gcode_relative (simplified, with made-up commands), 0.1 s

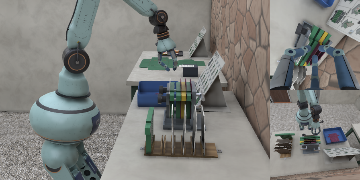R 421 145 1061, 28 2 -96, 96 0 28, 26, tips 0 -21 147, 18 10 147, -18 10 146. Base. Camera 455 -1630 1429, -12 96 -26, 99 12 -1

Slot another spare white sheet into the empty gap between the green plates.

G91 G1 X5.0 Y-28.2 Z-1.1 A0.0 B1.9 C0.0 S26.1
